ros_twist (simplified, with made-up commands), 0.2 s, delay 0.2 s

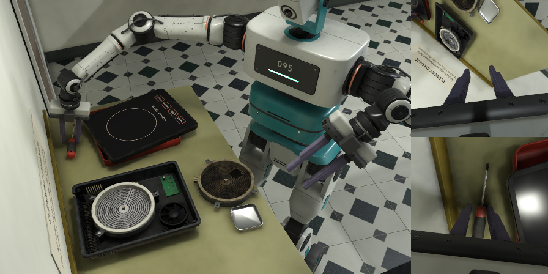R 517 -623 20, 13 -15 -98, -72 67 -20, 37. L 411 209 313, 54 -45 -71, -10 80 -59, 47. Base. Camera 1063 442 1035, -58 -46 -68, -63 78 0

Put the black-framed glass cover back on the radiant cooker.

right_twist: {linear: {x: 0.001, y: 0.001, z: 0.090}, angular: {x: 0.00, y: 0.00, z: 0.00}}
right_gripper: {position: 0.037}
left_twist: {linear: {x: 0.018, y: -0.033, z: -0.015}, angular: {x: -0.17, y: 0.21, z: 0.34}}
left_gripper: {position: 0.053}
cmd_vel: {linear: {x: 0.000, y: 0.000}, angular: {z: 0.00}}
